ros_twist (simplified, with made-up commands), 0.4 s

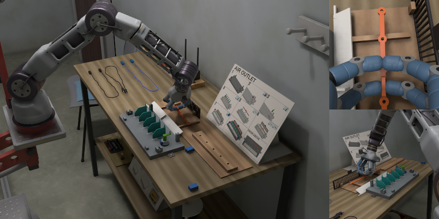R 884 -194 47, 7 50 -86, 100 -7 4, 0, tips 19 -7 130, 18 5 130, -18 8 131, -18 -10 131. Base. Camera 175 -1574 980, 37 77 -52, 90 -44 -1

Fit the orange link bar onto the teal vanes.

twist: {linear: {x: 0.000, y: 0.000, z: 0.016}, angular: {x: 0.00, y: 0.00, z: 0.00}}
gripper: {position: 0.000}
thumb: {thumb_x: 0.000, thumb_y: 0.000, thumb_z: 0.000}
index: {index_x: 0.000, index_y: 0.003, index_z: 0.000}
middle: {middle_x: 0.000, middle_y: 0.000, middle_z: 0.000}
ring: {ring_x: 0.000, ring_y: 0.000, ring_z: 0.000}
cmd_vel: {linear: {x: 0.000, y: 0.000}, angular: {z: 0.000}}
